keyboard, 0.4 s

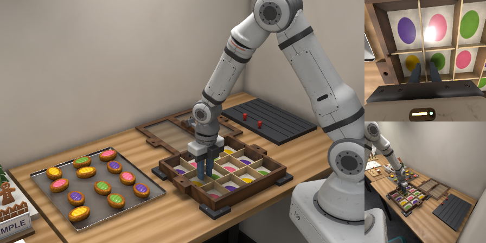R 80 834 1258, 0 100 0, 79 0 62, 22. Base. Camera 869, 1 46 89, 100 -1 0

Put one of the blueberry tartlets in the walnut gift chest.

> a21 r36 s6
